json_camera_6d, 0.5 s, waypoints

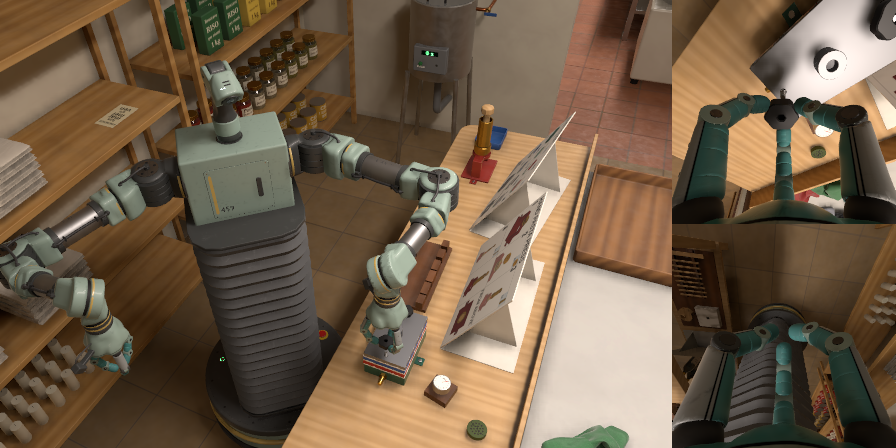R -493 324 1321, 5 74 67, -66 -48 58, 14, tips 0 -15 147, 13 8 147, -13 8 146. L 121 278 1381, 5 74 67, 56 -58 60, 31, tips 0 21 146, 22 -13 146, -21 -13 146. Base. Camera 1278, -5 -74 -67
{"right": {"position": [-0.493, 0.324, 1.321], "rotation": [-0.750, 0.470, -0.464, -0.659, -0.475, 0.583], "gripper": 0.014, "thumb": [0.000, -0.015, 0.147], "index": [0.013, 0.008, 0.147], "middle": [-0.013, 0.008, 0.146]}, "left": {"position": [0.121, 0.278, 1.381], "rotation": [-0.829, -0.339, 0.444, 0.556, -0.576, 0.599], "gripper": 0.031, "thumb": [0.000, 0.021, 0.146], "index": [0.022, -0.013, 0.146], "middle": [-0.021, -0.013, 0.146]}, "base": [0.000, 0.000, 0.000]}

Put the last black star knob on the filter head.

{"right": {"position": [-0.493, 0.325, 1.320], "rotation": [-0.750, 0.470, -0.465, -0.659, -0.475, 0.583], "gripper": 0.014, "thumb": [0.000, -0.014, 0.147], "index": [0.013, 0.008, 0.147], "middle": [-0.013, 0.008, 0.146]}, "left": {"position": [0.122, 0.292, 1.395], "rotation": [-0.829, -0.338, 0.445, 0.556, -0.576, 0.599], "gripper": 0.017, "thumb": [0.001, 0.008, 0.140], "index": [0.001, -0.002, 0.135], "middle": [0.000, -0.004, 0.136]}, "base": [0.000, 0.000, 0.000]}
